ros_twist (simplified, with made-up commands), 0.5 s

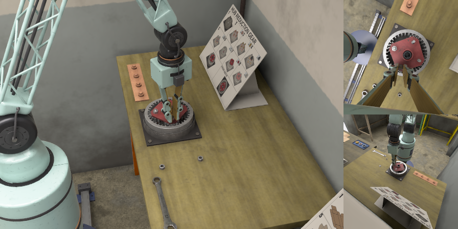R 149 -527 897, 0 0 -100, 31 -95 0, 16. Camera -1043 -289 1938, 74 -15 -65, -21 -98 -1

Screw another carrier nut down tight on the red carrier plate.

twist: {linear: {x: 0.000, y: 0.007, z: 0.000}, angular: {x: 0.00, y: 0.00, z: -1.49}}
gripper: {position: 0.009}
